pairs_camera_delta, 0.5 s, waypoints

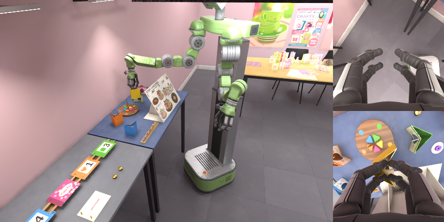R -288 -206 1751, 4 86 51, 56 -44 70, 0, tips 18 -8 146, 18 7 146, -18 5 145, -18 -10 145. L 317 98 1175, -32 90 31, -28 -40 87, 25, tips 18 21 147, 18 -20 146, -18 -20 146, -18 20 146. Base. Camera 952, -4 -85 -53

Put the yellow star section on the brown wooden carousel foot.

R: position x=-3 y=+4 z=-3 rotation rx=+0.1 ry=+0.0 rz=-0.2 thumb thumb_x=+0 thumb_y=+5 thumb_z=-2 index index_x=+0 index_y=-8 index_z=-4 middle middle_x=+0 middle_y=-5 middle_z=-2 ring ring_x=+0 ring_y=+5 ring_z=-2 | L: position x=-3 y=+4 z=-2 rotation rx=+0.2 ry=+0.1 rz=-0.1 grip=+1 thumb thumb_x=+0 thumb_y=+0 thumb_z=+0 index index_x=+0 index_y=+0 index_z=+1 middle middle_x=+0 middle_y=+0 middle_z=+1 ring ring_x=+0 ring_y=+0 ring_z=+1 | base forward=+1 left=+0 turn_left=+0.0
